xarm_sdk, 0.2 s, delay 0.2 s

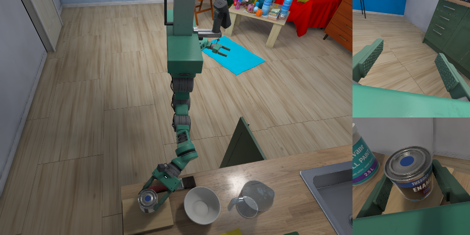R -175 -897 493, -66 -69 -30, -72 69 0, 73. L 499 574 225, 88 -46 -13, -46 -89 0, 104. Base. Camera -104 -1182 1333, 5 65 -76, 100 -4 3
right.set_servo_cartesian([-175.4, -897.1, 492.9, -180.0, -72.5, -133.6])
right.set_gripper_position(599)
left.set_servo_cartesian([499.0, 573.6, 224.7, -179.8, -82.8, -27.9])
left.set_gripper_position(848)
base.move(0.0, 0.0, 0.0)

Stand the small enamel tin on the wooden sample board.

right.set_servo_cartesian([-180.1, -918.9, 454.5, -180.0, -72.6, -133.6])
right.set_gripper_position(466)
left.set_servo_cartesian([498.9, 573.8, 224.8, -180.0, -82.8, -27.6])
base.move(-0.2, -0.1, 0.0)
